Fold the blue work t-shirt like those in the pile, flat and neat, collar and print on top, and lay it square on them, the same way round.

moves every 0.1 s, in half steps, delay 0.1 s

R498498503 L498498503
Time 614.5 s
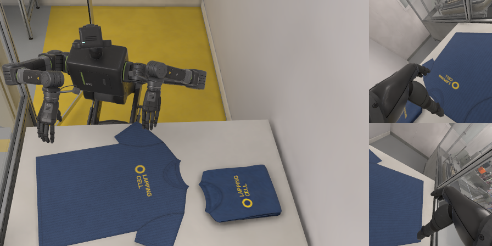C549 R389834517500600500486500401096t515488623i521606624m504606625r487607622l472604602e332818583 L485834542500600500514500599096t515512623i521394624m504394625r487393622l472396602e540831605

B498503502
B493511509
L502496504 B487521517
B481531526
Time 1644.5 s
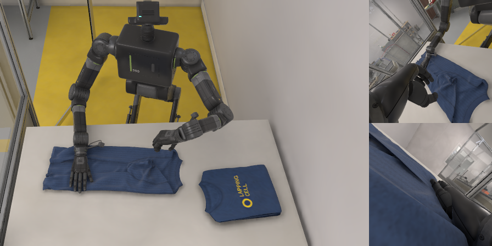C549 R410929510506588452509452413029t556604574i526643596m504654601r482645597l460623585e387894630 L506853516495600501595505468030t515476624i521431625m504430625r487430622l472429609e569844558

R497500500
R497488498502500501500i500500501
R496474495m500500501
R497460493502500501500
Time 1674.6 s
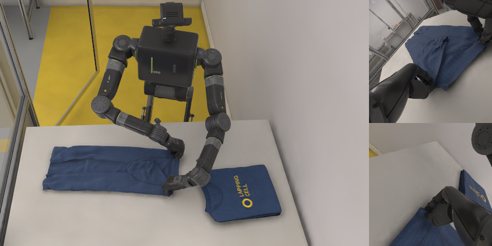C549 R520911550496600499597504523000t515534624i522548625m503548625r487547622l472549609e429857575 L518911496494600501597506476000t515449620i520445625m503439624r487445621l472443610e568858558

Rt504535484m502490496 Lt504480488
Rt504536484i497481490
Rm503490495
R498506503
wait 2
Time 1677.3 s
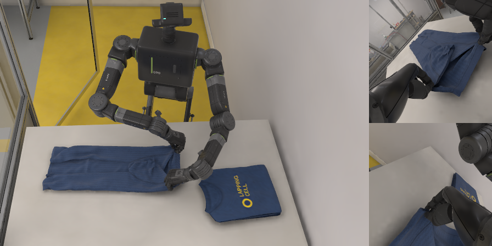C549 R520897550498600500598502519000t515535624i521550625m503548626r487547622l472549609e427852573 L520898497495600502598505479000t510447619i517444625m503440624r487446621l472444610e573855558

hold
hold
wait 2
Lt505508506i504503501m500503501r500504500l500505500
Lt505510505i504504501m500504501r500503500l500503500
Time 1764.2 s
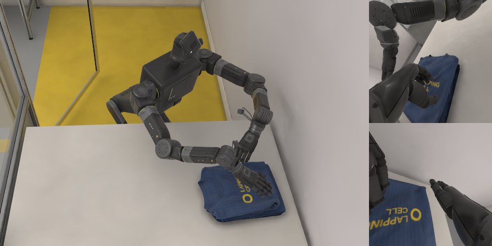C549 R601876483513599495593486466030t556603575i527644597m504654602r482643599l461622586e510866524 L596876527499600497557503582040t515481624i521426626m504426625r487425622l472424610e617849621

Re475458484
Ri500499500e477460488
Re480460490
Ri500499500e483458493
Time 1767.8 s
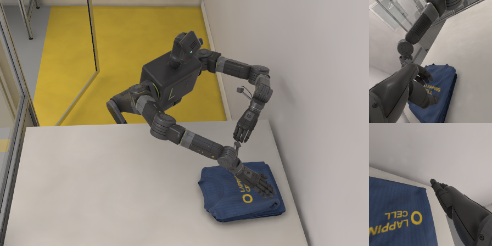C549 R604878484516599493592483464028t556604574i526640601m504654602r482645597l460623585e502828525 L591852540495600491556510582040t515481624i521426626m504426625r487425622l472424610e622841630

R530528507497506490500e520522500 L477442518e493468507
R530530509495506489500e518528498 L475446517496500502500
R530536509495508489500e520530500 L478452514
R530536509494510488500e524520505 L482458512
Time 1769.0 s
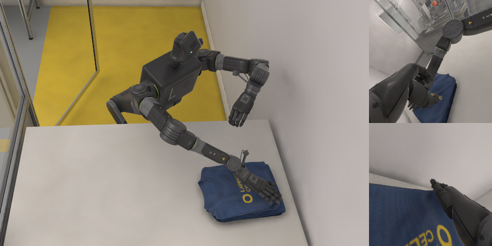C549 R621901488532593481580463453028t556604574i526640601m504654602r482645597l460623585e514840527 L583833545492599489555514582040t515481624i521426626m504426625r487425622l472424610e620830631

R507530510496506495500
R505528511496506495500
R504522508
R504516508498502496500
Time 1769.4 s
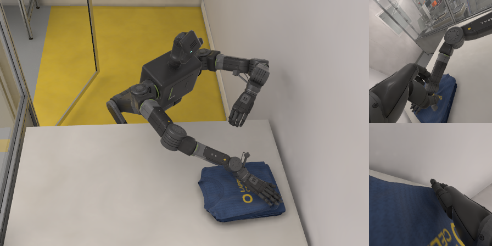C549 R624908490534591478577459450028t556604574i526640601m504654602r482645597l460623585e514848526 L583833545492599489555514582040t515481624i521426626m504426625r487425622l472424610e620830632

R503510507
R499506504498502499500
hold
hold
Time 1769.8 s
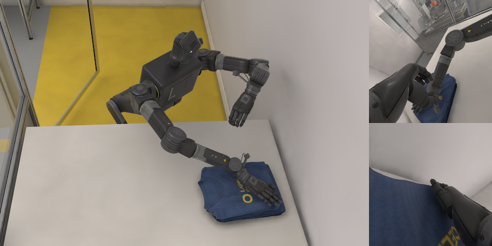C549 R624910491535591477575458450028t556604574i526640601m504654602r482645597l460623585e515852526 L584833545492599489555514582040t515481624i521426626m504426625r487425622l472424610e620830632

hold
hold
hold
L497498500
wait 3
R496500502
R496504502
R496508502
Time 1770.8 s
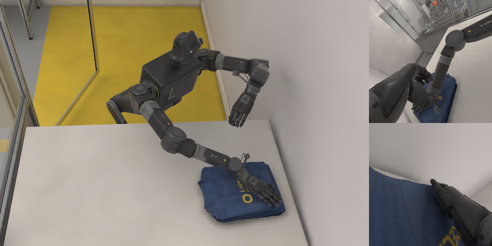C549 R624911491535591476575458450028t556604574i526640601m504654602r482645597l460623585e515852526 L583833544492599489555514582040t515481624i521426626m504426625r487425622l472424610e620830631

R499510502
R499510502
R499510502
R499510502
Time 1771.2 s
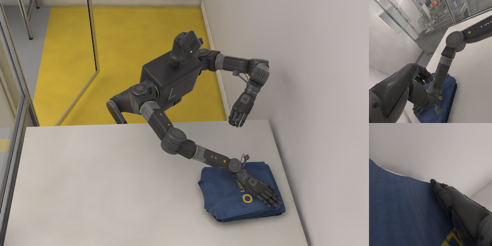C549 R624913491535591476575458450028t556604574i526640601m504654602r482645597l460623585e515854526 L583833544492599489555514582040t515481624i521426626m504426625r487425622l472424610e620830631

R499510502m500499500
R497510500
R496510502i500503495
R496512502i500500499m500499501
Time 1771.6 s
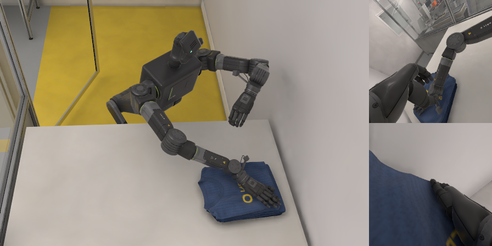C549 R624915491535590476575457450028t556604574i526641600m504654601r482645597l460623585e515855526 L583833545492599489555514582040t515481624i521426626m504426625r487425622l472424610e620830631

R499514502i500500498
R499512502i500501497
Ri500501497m500499502r501500500l500500501 L499498502
R499498502500500500500i500501496
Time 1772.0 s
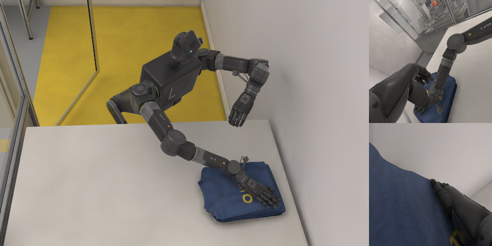C549 R624916491536590476575456450029t555604574i526643598m505654601r482645597l460623585e515857526 L583833545492599489555514582040t515481624i521426626m504426625r487425622l472424610e620830631

R499496502502500501500i501501495
Ri501502493l499500500 L499498502
R498500503i501501497
Ri500500502m499498502l499500499
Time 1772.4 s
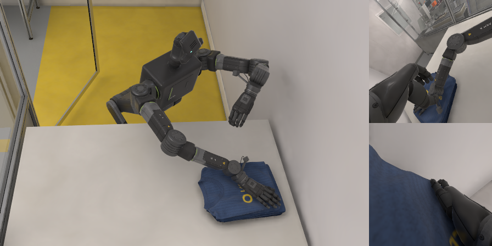C549 R625916490536590476575456450030t556604574i527645592m505654601r482645597l460624585e515857526 L583833544492599489555514582040t515481624i521426626m504426625r487425622l472424610e620830631

Ri499499504l500500499
Ri499498504
Ri499498503l500501499
Ri500499502l500500498
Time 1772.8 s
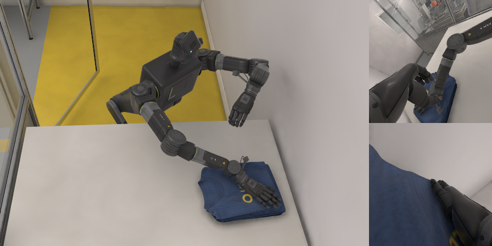C549 R624916491536590476575457450029t555604574i527644596m504653602r482645597l460622586e515857526 L583833545492599489555514582040t515481624i521426626m504426625r487425622l472424610e620830631

Rl500501498
Rm500499502r500500501l501499498
Rl501500499
Rl500499501
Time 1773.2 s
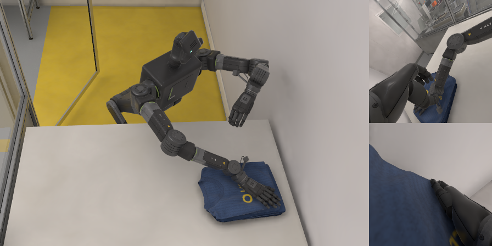C549 R625916491536590476575457450030t555604574i527644596m504654602r482646597l460622584e515857526 L583833545492599489555514582040t515481624i521426626m504426625r487425622l472424610e620830631

Rm500498502r500500499l500501500
Rm500499501r500501498l500500501
Rm500499501
R496498502m500498501r500501498
R493480503502500504500i500499501
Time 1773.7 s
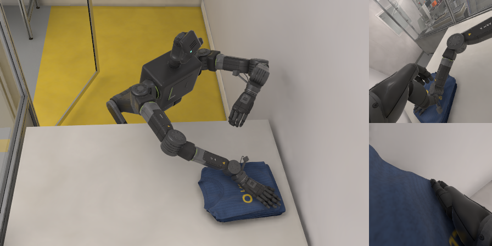C549 R625916491536590476575456450029t555604574i527644597m504653602r482645598l460623584e515857526 L583833545492599489555514582040t515481624i521426626m504426625r487425622l472424610e620830631

R492454501r500501497
R488440499m501500500r500502496
R483444500500502500500i500501500m500501499
R477460498r500502497
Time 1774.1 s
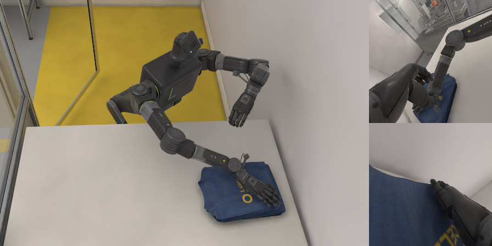C549 R623909490535591477575458450028t555604574i527643597m504652603r483643600l460623585e513851525 L583833544492599489555514582040t515481624i521426626m504426625r487425622l472424610e620830631

R474476496m500501499
R464488491e472484487
R452496488502502501500
R441498487
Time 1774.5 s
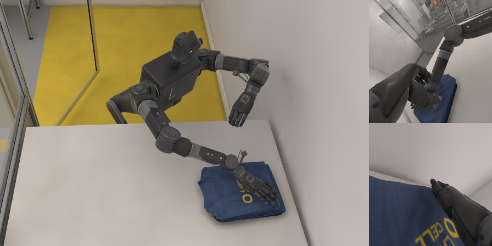C549 R618904489535591476575458449029t555604574i527644597m504653602r483642601l460623585e508847523 L583833545492599489555514582040t515481624i521426626m504426625r487425622l472424610e620830631

R438498487
R442496488
R451498489499502502500
R463504493
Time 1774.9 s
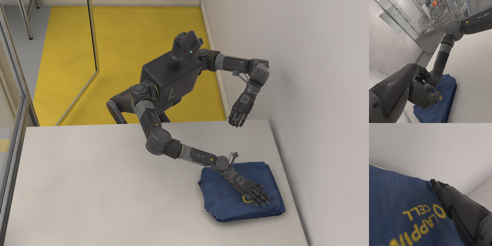C549 R607904486534591476575458448029t555604574i527644597m504653602r483642601l460623585e497846518 L583833544492599489555514582040t515481624i521426626m504426625r487425622l472424610e620830631

R475512497
R484526498e494510498
R489538502502502501500e501522498
R492542501e501530498
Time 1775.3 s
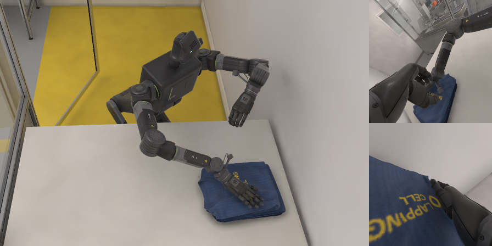C549 R601907485534591476574459447029t555604574i527644597m504653602r483642601l460623585e492847517 L583833544492599489555514582040t515481624i521426626m504426625r487425622l472424610e620830631

R494538501e501530498
R497526500r499503497e503522500
R498518503e504516501
R499510502r499503496e504510501
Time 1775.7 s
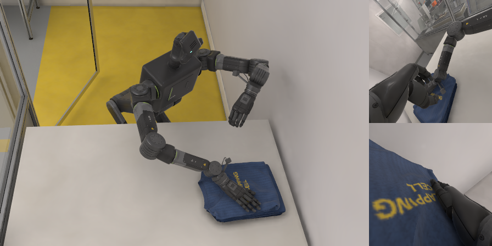C549 R600915485533591476574459447029t555604574i527644597m504653602r483643600l460623585e492853517 L583833544492599489555514582040t515481624i521426626m504426625r487425622l472424610e620830631

R499502502m500500501r500502496e504504501
R496482502i500500499r500500499e500488500
R492454501r500499501e493468500
R487440501500502500500m500498502e487458501
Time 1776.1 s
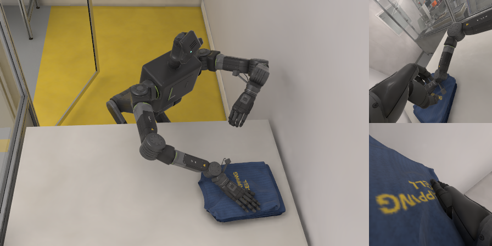C549 R599915485533591476574459446030t555604574i527644597m504654601r482646595l460623585e491853516 L583833544492599489555514582040t515481624i521426626m504426625r487425622l472424610e620830631

R482442502m500499500
R476460502500502500500i500500501
R467478501500504500500m500501499
R456490500i500499501
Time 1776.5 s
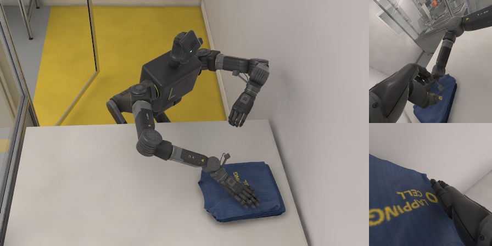C549 R596905484533591476573459446029t555604574i527644596m504653602r482645597l460623585e487846516 L583833545492599489555514582040t515481624i521426626m504426625r487425622l472424610e620830631

R441494499500502500500i500501499
R430496498500502500500i500500499
R424496499500502500500e432494498
R431496500500502500500i500499501e440492501
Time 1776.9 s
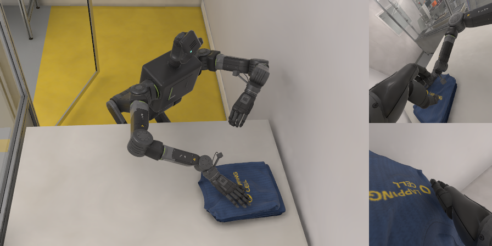C549 R585904484533591475572459444030t555604574i527644596m504654602r482645597l460623585e476846515 L583833544492599489555514582040t515481624i521426626m504426625r487425622l472424610e620830631

R440498501e449496502
R456506500500502503500e462506502
R470512501500504503500
R482526502
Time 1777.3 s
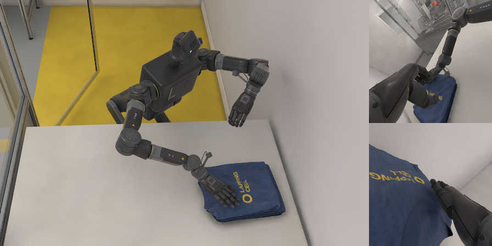C549 R573904483532591474571459443029t555604574i527643597m504654602r482645597l460623585e465845515 L583833544492599489555514582040t515481624i521426626m504426625r487425622l472424610e620830631

R486540502500502500500
R490544503
R493538503
R496528502
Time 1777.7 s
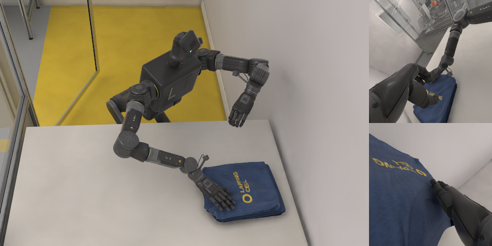C549 R570911483531591474571459442029t555604574i527643597m504654602r482645597l460623585e463850515 L583833544492599489555514582040t515481624i521426626m504426625r487425622l472424610e620830631

R498518503
R499510502
R499504502
hold
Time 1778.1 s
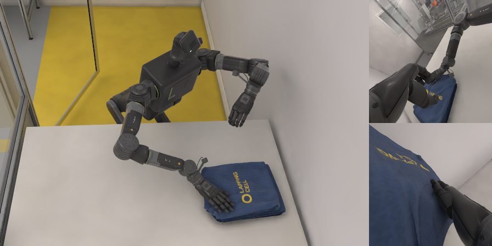C549 R569916483532591474570459442030t555604574i527644596m504654602r482645597l460623585e463853515 L583833544492599489555514582040t515481624i521426626m504426625r487425622l472424610e620830631

hold
R499474504t500499501e500480500
R501450508500498500500i499498502e496464502
R502440514500496500500
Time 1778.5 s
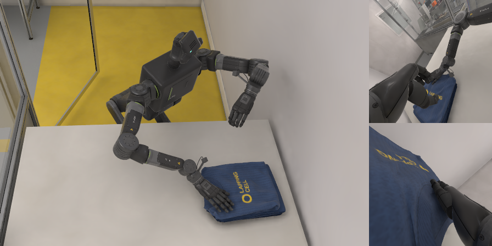C549 R569913483532591474570459442030t555604574i527644596m504654602r482645597l460623585e463853515 L583834544492599489555514582040t515481624i521426626m504426625r487425622l472424610e620830631

R503446520500494500500
R504464525500494500500i500501499
R505480531500494500500t500501500
R507492542
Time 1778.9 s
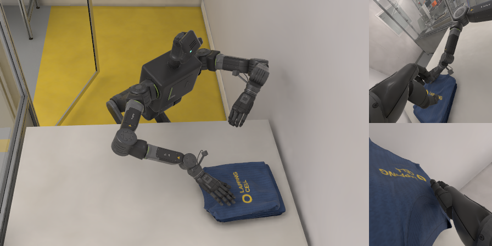C549 R570905487533591475572459445030t556603575i526643597m504654602r482645597l460623585e461847516 L583833544492599489555514582040t515481624i521426626m504426625r487425622l472424610e620830631

R508496553498496499500
R511498563498494499500t498501500
R510498564500494500500t495502500e511500498
R509496559e516494499
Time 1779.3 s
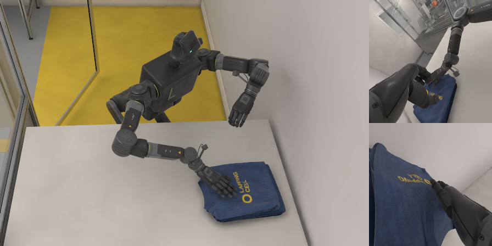C549 R572904497534591476574458447030t555604575i526644597m504654602r482645597l460623585e461847516 L583833544492599489555514582040t515481624i521426626m504426625r487425622l472424610e620830631

R508498550500496500500t498501500
R506506536500494500500
R504516525500494500500
R503530517500494500500
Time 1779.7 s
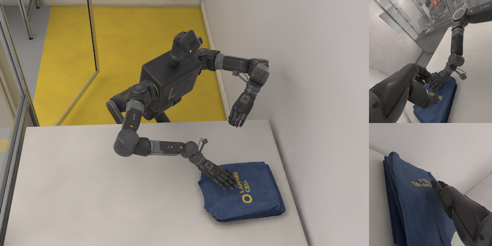C549 R573905506535591477576458450029t553605575i526644597m504654602r482645597l460623585e463847515 L583833544492599489555514582040t515481624i521426626m504426625r487425622l472424610e619830631

R502542514t501500500
R500544510
R500538507t501500500
R499526504t502499500e508514499
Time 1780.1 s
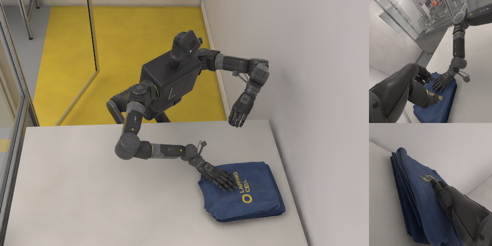C549 R573913508535591478577458451029t555604575i526644597m504654602r482645597l460623585e464852515 L583833544492599489555514582040t515481624i521426626m504426625r487425622l472424610e619830631

R500518503
R500510503500498500500
R500502503t501500500i501500500m500499501r500499501
R503476502i501499501
